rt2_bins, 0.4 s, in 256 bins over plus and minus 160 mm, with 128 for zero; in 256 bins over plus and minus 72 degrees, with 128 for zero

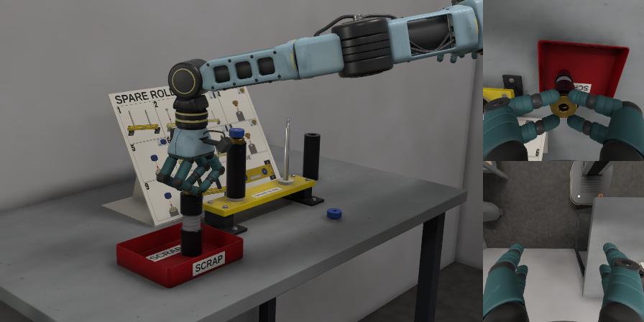R 368 -299 316, 0 0 -100, 0 100 0, 112, tips 19 -66 131, 19 66 131, -19 66 131, -19 -66 131. L 443 623 118, 0 0 -100, -5 100 0, 9, tips 19 13 107, 19 -12 107, -19 -12 107, -19 13 107. Base. Camera -435 1472 523, 64 -72 -27, -74 -67 2

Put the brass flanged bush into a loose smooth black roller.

0 128 128 128 128 128 128 0 128 128 128 128 128 128 128 128 128 128 128 128 133 105 172 128 128 128 255 128 128 128 128 129 127 128 128 128 128 128 128 128 128 128
